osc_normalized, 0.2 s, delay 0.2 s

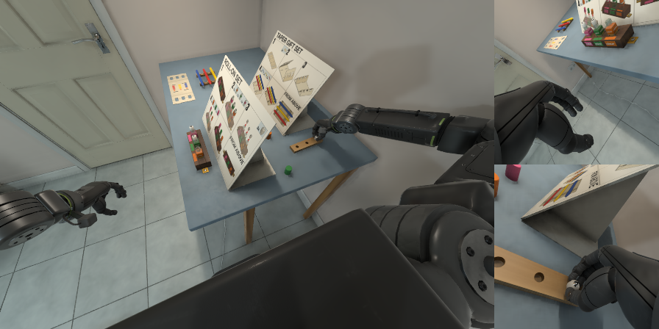R 469 -499 27, 0 0 -100, 97 -26 0, 9, tips 14 31 102, 19 52 104, 4 53 104, -8 34 50, -18 33 45. L 423 241 99, 0 0 -100, -94 33 0, 36, tips 13 -15 104, 20 -63 105, 6 -63 105, -8 -34 55, -18 -32 50. Base. Camera 119 -28 539, 53 -22 -82, -38 -92 0

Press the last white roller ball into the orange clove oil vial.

[0.000, 0.003, 0.063, 0.000, 0.000, 0.000, 1.00, -0.003, -0.005, -0.001, 0.004, 0.003, 0.008, 0.000, 0.000, 0.000, 0.000, 0.006, -0.007, 0.000, 0.000, 0.000, 0.000, 0.000, 0.000, 0.000, 0.000, 0.000, 0.12, 0.000, 0.000, 0.000, 0.000, 0.000, 0.000, 0.000, 0.000, 0.000, 0.000, 0.000, 0.000, 0.000, 0.000, 0.000, 0.000, 0.000, 0.000]
